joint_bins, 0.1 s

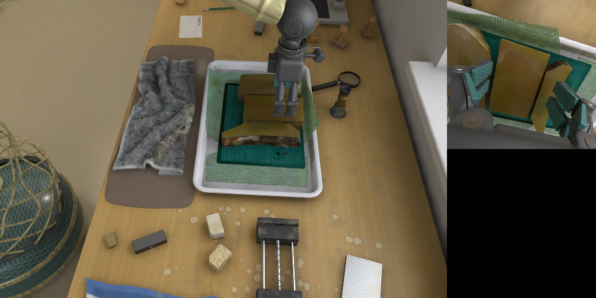R joints 113 -10 -49 65 51 -70 -11, 923 -440 86, -1 -1 -100, -48 -88 1, 99. Torso joints 478. Camera 483 -1052 799, 26 57 -78, 92 -40 0

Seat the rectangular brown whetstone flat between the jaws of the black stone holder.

127 128 128 128 128 129 127 225 128
